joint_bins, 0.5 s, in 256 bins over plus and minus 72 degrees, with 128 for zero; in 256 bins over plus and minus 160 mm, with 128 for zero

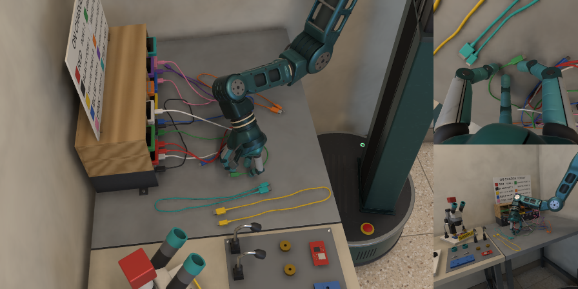R joints -44 21 84 40 -100 97, 337 342 24, 4 1 -100, 71 -71 2, 28, tips 0 -24 153, 28 16 152, -9 5 152. Torso joints 654. Base. Camera 245 1081 1058, 14 -61 -78, -99 -14 -6

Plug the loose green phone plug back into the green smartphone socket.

128 128 129 128 128 128 48 128 128 128 128 128 128 128 128 128 128 128 128 128
